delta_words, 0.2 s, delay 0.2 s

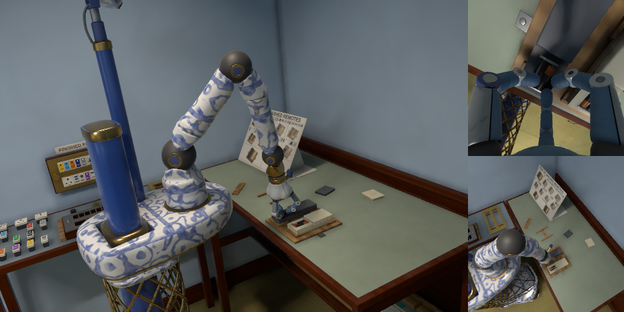R 90 715 1306, 8 98 18, 44 13 -89, 18, tips 0 -18 133, 13 9 132, -14 9 132. Base. Camera 760, -4 34 94, 99 13 0

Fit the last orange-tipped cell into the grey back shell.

R left 1 up 5 away 10 tipnear 8 tipleft 4 open 1t500501500i500500500m499500500
